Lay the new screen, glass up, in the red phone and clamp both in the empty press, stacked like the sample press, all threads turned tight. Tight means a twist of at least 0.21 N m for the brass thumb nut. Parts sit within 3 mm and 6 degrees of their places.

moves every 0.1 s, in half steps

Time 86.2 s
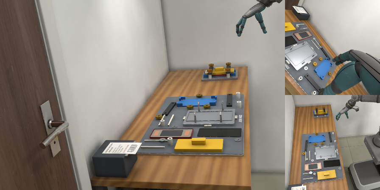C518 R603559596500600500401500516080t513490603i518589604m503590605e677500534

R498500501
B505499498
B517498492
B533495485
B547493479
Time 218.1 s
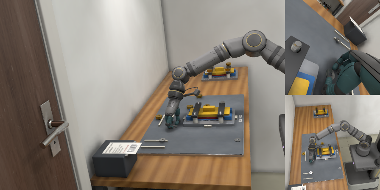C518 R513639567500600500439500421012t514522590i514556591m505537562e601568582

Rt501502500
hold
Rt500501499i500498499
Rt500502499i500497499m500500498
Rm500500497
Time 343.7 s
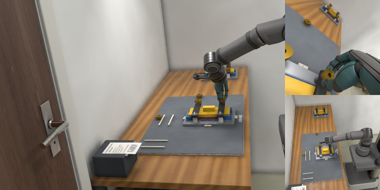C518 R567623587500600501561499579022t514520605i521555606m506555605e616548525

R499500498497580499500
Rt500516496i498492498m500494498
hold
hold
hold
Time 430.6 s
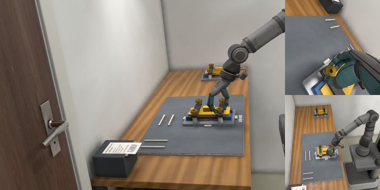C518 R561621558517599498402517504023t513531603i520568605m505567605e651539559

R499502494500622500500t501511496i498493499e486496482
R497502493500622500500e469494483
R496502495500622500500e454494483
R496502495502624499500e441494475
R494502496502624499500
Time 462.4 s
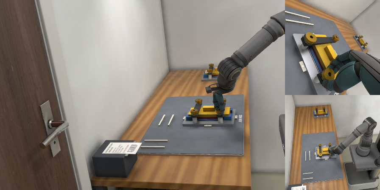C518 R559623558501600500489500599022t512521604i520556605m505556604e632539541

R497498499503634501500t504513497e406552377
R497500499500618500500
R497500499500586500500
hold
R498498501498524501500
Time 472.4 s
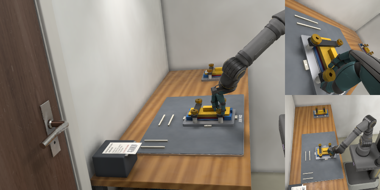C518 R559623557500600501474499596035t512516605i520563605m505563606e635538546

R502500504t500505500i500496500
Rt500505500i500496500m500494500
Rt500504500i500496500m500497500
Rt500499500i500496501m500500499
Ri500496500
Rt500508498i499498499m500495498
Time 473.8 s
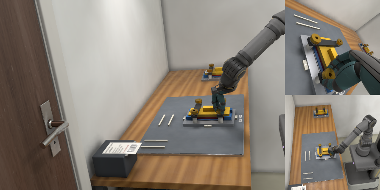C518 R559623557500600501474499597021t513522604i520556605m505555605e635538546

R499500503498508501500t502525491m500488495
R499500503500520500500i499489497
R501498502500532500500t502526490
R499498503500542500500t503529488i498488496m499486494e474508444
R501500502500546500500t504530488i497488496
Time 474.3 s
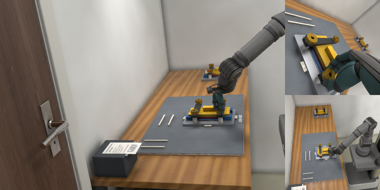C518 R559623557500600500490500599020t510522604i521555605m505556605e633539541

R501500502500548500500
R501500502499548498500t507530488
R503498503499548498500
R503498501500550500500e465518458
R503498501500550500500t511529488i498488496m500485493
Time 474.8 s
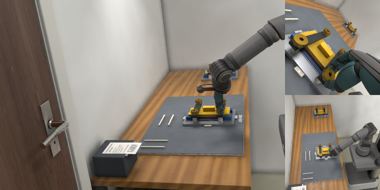C518 R559623557500600501521499598019t506523604i520555605m504555605e627542530

R499500503500548500500
R499500503500548500500t513529488
R499498503500548500500
R499498503500550500500t515528488i497487495
R499498503498546501500
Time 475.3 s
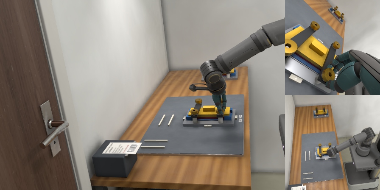C518 R559623557500600501548499588018t504524603i521555605m504554604e620546524

R499498503498536501500t517529488e473516492
hold
Rt518528488i497486495
Rt518528488i498485495m500490496
hold
hold
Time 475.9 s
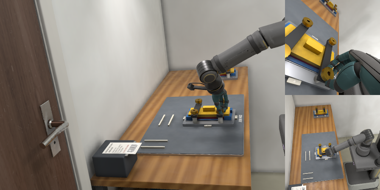C518 R560623557501600500560500580016t506525603i520556605m504551603e617548523

Rt510515496i498492498m500495498
Rt499500500i499500500m500501500
Rt500499500i499501500
Rt501499500i500502500m500501500
Rt502498500i500502500m500502500
Rt502498500i500503500m500502500
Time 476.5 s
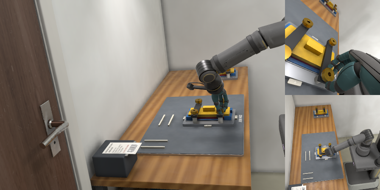C518 R559623557500600500561500579021t504522603i520558605m504554604e617548523

Rt505490500i500508500m501510500
Rt508490500i500506500m501512500
Rt507493501i500503500m502510501
Rt504498501m501503501
Rt501501501
Rm500498500
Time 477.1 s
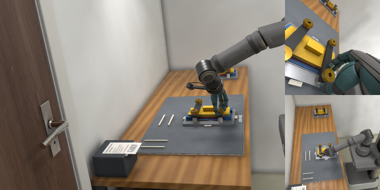C518 R559623558500600500561500579040t512513604i520564605m505566605e617548523

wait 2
R501488502
R501468502
R498436501
R498406501e524480525
R498384501e526478530
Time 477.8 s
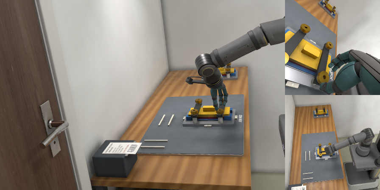C518 R559615558500600500561500579038t512514605i520564605m505565605e619546525

R501376502e524480531
R501386502e518486523
R501406502e511492515
R501434502
R501462502
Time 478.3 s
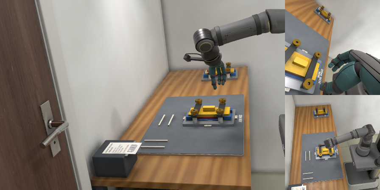C518 R559596558500600500561500579038t512514605i520564605m505565605e623543529

hold
hold
R498498501
hold
hold
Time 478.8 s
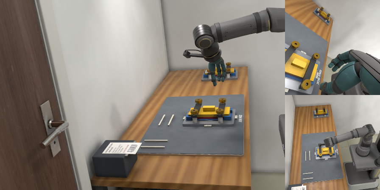C518 R559593557500600500561500579038t512514605i520564605m505565605e623543529

hold
hold
hold
hold
hold
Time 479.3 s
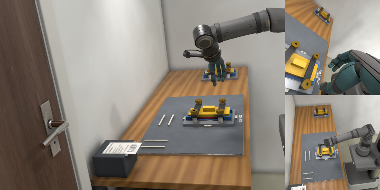C518 R559593557500600500561500579038t512514605i520564605m505565605e623543529

done
